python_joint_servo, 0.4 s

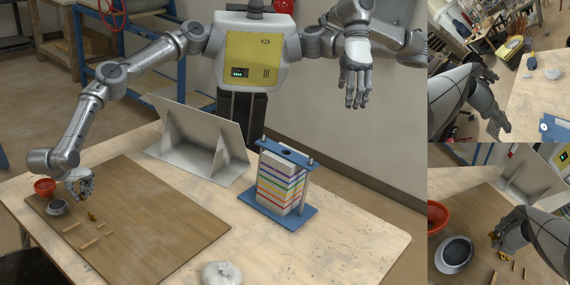R joints 62 57 -82 38 120 -102 -153, 561 -580 77, 0 0 -100, -79 61 0, 7, tips 16 38 135, 26 63 136, 6 58 135, -11 47 60. L joints 85 64 -47 119 76 -98 70, 621 192 513, 0 0 -100, -100 0 0, 104, tips 9 10 133, 25 -112 135, 6 -113 135, -11 -113 131. Torso joints 721. Base. Camera 1613 -204 953, -85 4 -52, 2 100 6
right.servo_j([1.088, 1.001, -1.428, 0.663, 2.097, -1.786, -2.671])
right.gripper.move(0.007)
right.move_thumb(0.016, 0.038, 0.135)
right.move_index(0.026, 0.063, 0.136)
right.move_middle(0.006, 0.058, 0.135)
right.move_ring(-0.011, 0.047, 0.060)
left.servo_j([1.490, 1.117, -0.823, 2.083, 1.324, -1.718, 1.224])
left.gripper.move(0.104)
left.move_thumb(0.009, 0.010, 0.133)
left.move_index(0.025, -0.112, 0.135)
left.move_middle(0.006, -0.113, 0.135)
left.move_ring(-0.011, -0.113, 0.131)
torso.move(0.721)
base.move(0.000, 0.000, 0.000)

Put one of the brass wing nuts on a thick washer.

right.servo_j([1.097, 1.030, -1.429, 0.737, 2.107, -1.772, -2.635])
right.gripper.move(0.000)
right.move_thumb(0.015, 0.055, 0.130)
right.move_index(0.023, 0.051, 0.131)
right.move_middle(0.006, 0.055, 0.133)
right.move_ring(-0.011, 0.046, 0.061)
left.servo_j([1.492, 1.118, -0.822, 2.082, 1.327, -1.720, 1.224])
